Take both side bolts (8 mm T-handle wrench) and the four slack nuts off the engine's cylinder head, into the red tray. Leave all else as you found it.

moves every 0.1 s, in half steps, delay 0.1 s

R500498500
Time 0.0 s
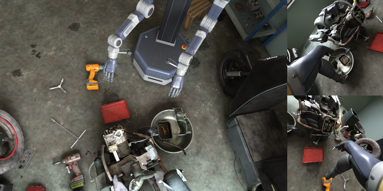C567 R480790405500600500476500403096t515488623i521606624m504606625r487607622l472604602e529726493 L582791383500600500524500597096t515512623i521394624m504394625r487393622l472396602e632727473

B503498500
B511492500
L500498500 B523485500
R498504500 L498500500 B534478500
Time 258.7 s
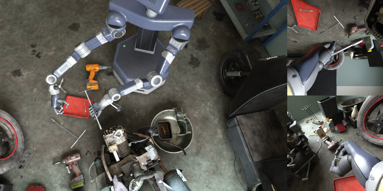C567 R400827348569564466448511416010t517529606i518565608m506543574r490541566l479540559e423792452 L443815330440485422544412482000t554400578i523453556m505455553r488458547l471458544e553793401

R492480499483490494500 L510508483
R498488500490494497500 L505502490
L502498496
hold
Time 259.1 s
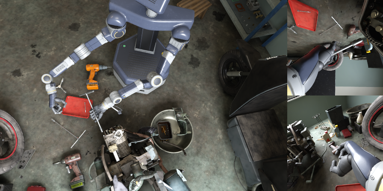C567 R398824348573558463453503412010t517529606i518565608m506543574r490541566l479540559e424790448 L445817327439486422544412482000t554400578i523453556m505455553r488458547l471458544e553792400

hold
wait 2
L502496504
R504496500
L504496502
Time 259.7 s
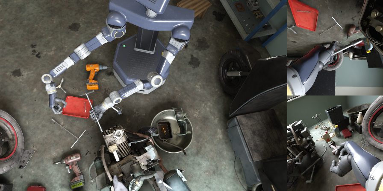C567 R398824348573558463453503412010t517529606i518565608m506543574r490541566l479540559e424790448 L445817327439486422544412482000t554400578i523453556m505455553r488458547l471458544e553792399

hold
hold
hold
L498494502502504496500
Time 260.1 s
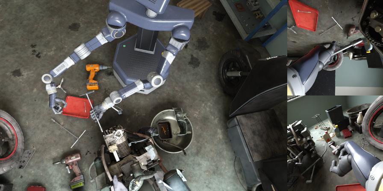C567 R399824348573558463453503412010t517529606i518565608m506543574r490541566l479540559e424790448 L445817327439486422544412482000t554400578i523453556m505455553r488458547l471458544e553792399

L498494502505506490500
L500494500505504492500
hold
hold
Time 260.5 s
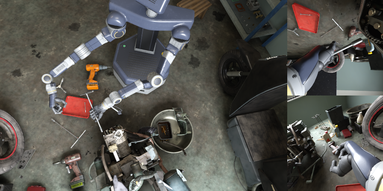C567 R399824348573558463453503412010t517529606i518565608m506543574r490541566l479540559e424790448 L445817327437490423540411479000t554400578i523453556m505455553r488458547l471458544e553789398

L502498502
hold
hold
L505502494
L509506487
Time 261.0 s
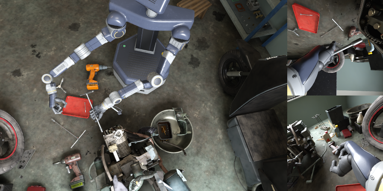C567 R399824348573558463453503412010t517529606i518565608m506543574r490541566l479540559e424790448 L445817327437490423540411479000t554400578i523453556m505455553r488458547l471458544e553789398

L512508485
L512506485
L507502489
L505500494
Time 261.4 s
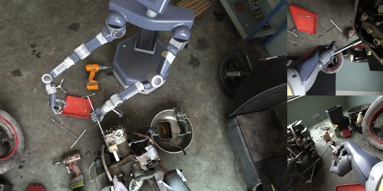C567 R399824348573558463453503412010t517529606i518565608m506543574r490541566l479540559e424790448 L447819323437490423540411479000t554400578i523453556m505455553r488458547l471458544e553788397

L504500498
L504500496
L506498497
L506496501
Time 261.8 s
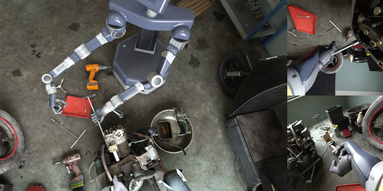C567 R399824348573558463453503412010t517529606i518565608m506543574r490541566l479540559e424790448 L447820322437490423540411479000t554400578i523453556m505455553r488458547l471458544e553788397

L508498501
L508500501
hold
L502498498
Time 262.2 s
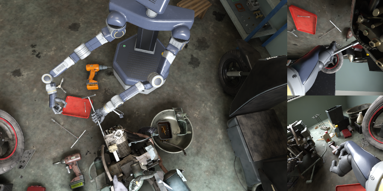C567 R399824348573558463453503412010t517529606i518565608m506543574r490541566l479540559e424790448 L448820322437490423540411479000t554400578i523453556m505455553r488458547l471458544e553788397

L498498496
L498498496
L500498496
L500498496
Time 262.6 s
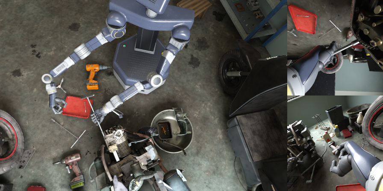C567 R399824348573558463453503412010t517529606i518565608m506543574r490541566l479540559e424790448 L447820321437490423540411479000t554400578i523453556m505455553r488458547l471458544e552787397

L504498498
L508500499
L510500499
L512500497
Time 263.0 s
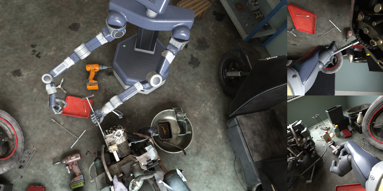C567 R399824348573558463453503412010t517529606i518565608m506543574r490541566l479540559e424790448 L447820321437490423540411479000t554400578i523453556m505455553r488458547l471458544e551786397

L512502497
hold
L506500499
hold
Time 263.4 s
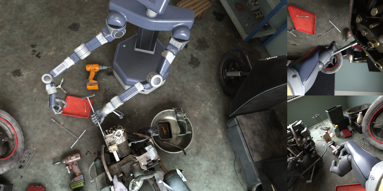C567 R399824348573558463453503412010t517529606i518565608m506543574r490541566l479540559e424790448 L447821320437490423540411479000t554400578i523453556m505455553r488458547l471458544e552787397

hold
L506494499497498506500
L506492499495494511500
L504494498497496510500
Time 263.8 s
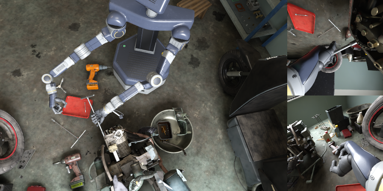C567 R399824348573558463453503412010t517529606i518565608m506543574r490541566l479540559e424790448 L448820320439487422543412481000t554400578i523453556m505455553r488458547l471458544e552787397

L502496498
L502498498
L504498498
L508498499
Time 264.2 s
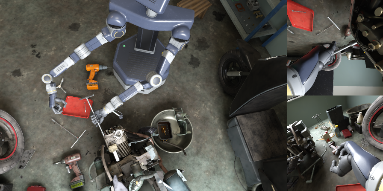C567 R399824348573558463453503412010t517529606i518565608m506543574r490541566l479540559e424790448 L447820319440485421545413482000t554400578i523453556m505455553r488458547l471458544e551788398

L512498501
L514500504
L512498503
L512498501
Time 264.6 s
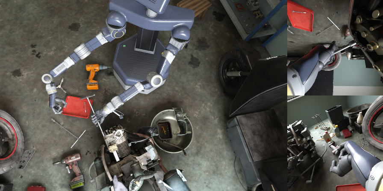C567 R399824348573558463453503412010t517529606i518565608m506543574r490541566l479540559e424790448 L448820319440485421545413482000t554400578i523453556m505455553r488458547l471458544e552788398

L512498501
L512500503
hold
L506498499
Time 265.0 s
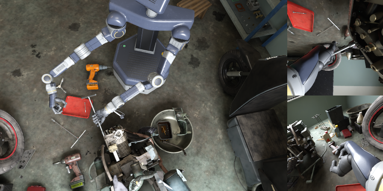C567 R399824348573558463453503412010t517529606i518565608m506543574r490541566l479540559e424790448 L449820320440485422545413482000t554400578i523453556m505455553r488458547l471458544e554790398

L502498496
L501498494
hold
L504498498
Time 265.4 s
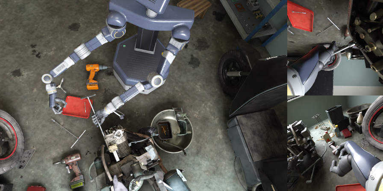C567 R399824348573558463453503412010t517529606i518565608m506543574r490541566l479540559e424790448 L449820319440485421546413482000t554400578i523453556m505455553r488458547l471458544e553789397

hold
hold
L500502500506508487500
L496504502511514477500
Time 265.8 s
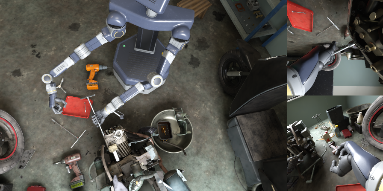C567 R399824348573558463453503412010t517529606i518565608m506543574r490541566l479540559e424790448 L449821319440486422544412482000t554400578i523453556m505455553r488458547l471458544e552788397

L496498502510510483500
L498498502
Le495480491
L500496502500502500500e502472484
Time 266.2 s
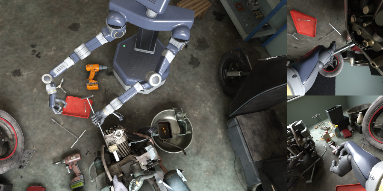C567 R399824347573558463453503412010t517529606i518565608m506543574r490541566l479540559e424790448 L447822319435496424534409475000t554400578i523453556m505455553r488458547l471458544e549783396

L504496498e503480488
L508496501e509494491
L512496503e513500489
L510498505
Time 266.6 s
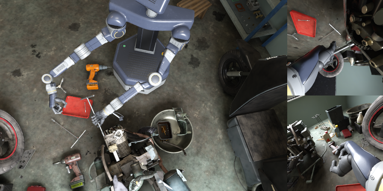C567 R399824348573558463453503412010t517529606i518565608m506543574r490541566l479540559e424791448 L448822318434495425534409476000t554400578i523453556m505455553r488458547l471458544e550779393

L508498505
L508496503
L508496503
L506496503
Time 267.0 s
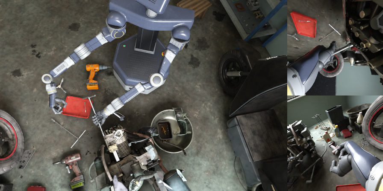C567 R399824348573558463453503412010t517529606i518565608m506543574r490541566l479540559e424790448 L449822319434495425534409476000t554400578i523453556m505455553r488458547l471458544e552779392

hold
L500496500
L498498498
L498496498
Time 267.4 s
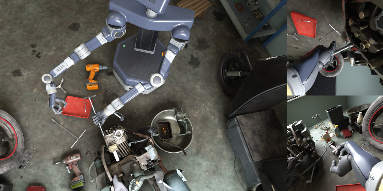C567 R399824348573558463453503412010t517529606i518565608m506543574r490541566l479540559e424790448 L449822318434495425534409476000t554400578i523453556m505455553r488458547l471458544e553780392

L500496500
hold
hold
L502496502502500500500
hold
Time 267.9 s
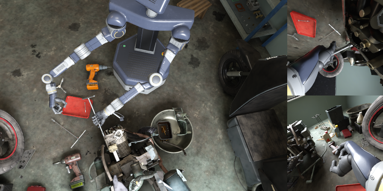C567 R399824348573558463453503412010t517529606i518565608m506543574r490541566l479540559e424790448 L448822318434495425534409476000t554400578i523453556m505455553r488458547l471458544e551779393

hold
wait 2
L504494500
hold
hold
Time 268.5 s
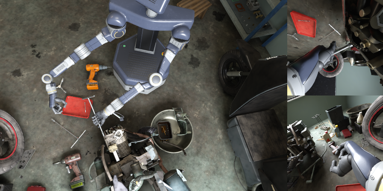C567 R399824348573558463453503412010t517529606i518565608m506543574r490541566l479540559e424790448 L448822318434496425534409476000t554400578i523453556m505455553r488458547l471458544e551779393

hold
Rt504502501i500502501m500500501
Rt525514503i498519508m499500514r500499504l500500501
Rt542531496i501551506m498529546r499509534l499500516
Rt542547482i504567490m498582543r494551553l492520540
Rt520553470i507549484m499601512r493596528l484563537
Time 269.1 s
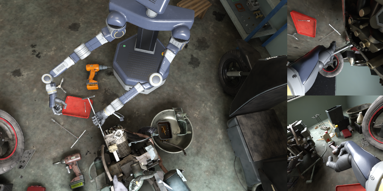C567 R399824348573558463453503412011t544542609i516590618m505546597r489539579l479538564e424790448 L448822318434496425534409475000t554400578i523453556m505455553r488458547l471458544e551779393

Rt495546469i508522487m500572484r495586498l480576509
Rt487527481i506508493l488554488
Rt493511491i503501498m500506495r500512491l497520488
Rt498502499i500484509m500491505r500499500
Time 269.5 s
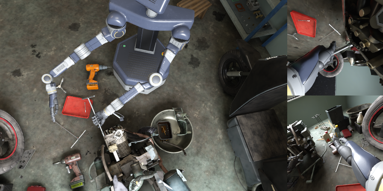C567 R399824348573558463453503412027t560601575i525639601m504647609r483636606l459613594e424790448 L448822318434496425534409475000t554400578i523453556m505455553r488458547l471458544e551779393

Rt503497504i498460513m501468513r501480509l502492505
Rt504495505i497451504m501449507r503458509l505474509
Rt503495505i498462495m501452496r503450499l507460503
Rt502497503m500473493r502464492l506466496
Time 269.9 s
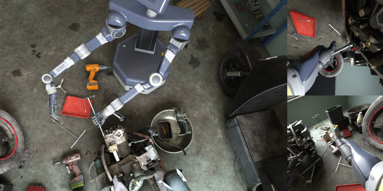C567 R399824348573558463453503412000t561600577i524600612m505613620r485614614l462605598e424790448 L448822318434496425534409475000t554400578i523453556m505455553r488458547l471458544e551779393

Rt503497501i500493496m500491496l503480492
Rt502498501m500497497
Rm500498498
R510492503498498500500
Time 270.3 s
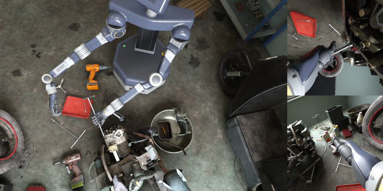C567 R399824348573558463453503412000t564597579i523580605m505585612r487578606l467569592e424790448 L448822318434496425534409475000t554400578i523453556m505455553r488458547l471458544e551779393

R523484509498494498500
R541470515496490496500
R562456521495484493500
R574446522493480491500e505518531
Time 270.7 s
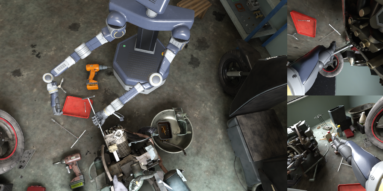C567 R404820349575556465457502410000t564596580i523580605m505584611r487578606l468569592e424793451 L448822318434496425534409475000t554400578i523453556m505455553r488458547l471458544e551779393

R578444523493480491500e505514529
R580446525493480491500e508516523
R580446525493480491500
R578446525493478491500
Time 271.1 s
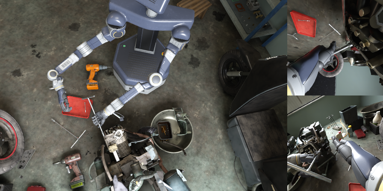C567 R420809354583550474471499404000t564596580i523580605m505584611r487578606l468569592e426797457 L448822318434496425534409476000t554400578i523453556m505455553r488458547l471458544e551779393

R576444522493478491500
R576450520495480491500
R574460518495484493500e509512507
R571474516497488494500e511514509
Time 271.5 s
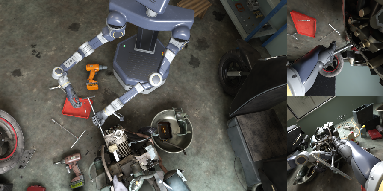C567 R437797360589543485486496401000t564596580i523580605m505584611r487578606l468569592e428800459 L449822318434496425534409475000t554400578i523453556m505455553r488458547l471458544e551779393

R567488511496490496500e517518506
R564502507498494498500e522522504
R560514503e523524507
R552518502e525524509
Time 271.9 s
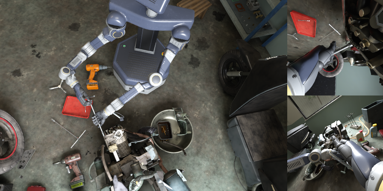C567 R452795362591541491493494400000t564596580i523580605m505584611r487578606l468569592e432804461 L449822318434496425534409475000t554400578i523453556m505455553r488458547l471458544e551779393

R546518505e525522509
R535512508e519518510
R521506510e513512509
R509502509e507506507
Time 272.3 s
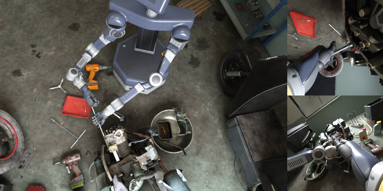C567 R462798363591540491493494400000t564596580i523580605m505584611r487578606l468569592e437809464 L449822318434496425534409475000t554400578i523453556m505455553r488458547l471458544e551779393

hold
R502500502
Ri500489494m500488494r501489494l502491494
Ri499487493m500486492r501487492l502489493
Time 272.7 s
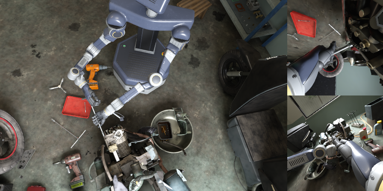C567 R463799364591540491493494400000t564596580i523580605m505584611r487578606l468569592e438809464 L449822318434496425534409476000t554400578i523453556m505455553r488458547l471458544e551779393

Ri499488492m500486492r501487492l501490493
Ri500490491m500488490r500489490l501492492
Ri500491491m500490490r500490490l501493491
Ri500492490m500491489r500492489l501494491
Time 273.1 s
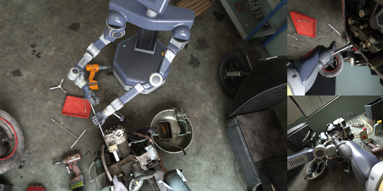C567 R463799364591540491493494400000t564596580i522564594m505566600r488561595l470555582e438809464 L449822318434495425534409476000t554400578i523453556m505455553r488458547l471458544e551779393

Ri500494490m500493489r500494489l500496491
Ri500494490m500493489r500494489l500496491
Ri500494489m500493488r500494489l500496491
Ri500494489m500494488r500494488l500496491
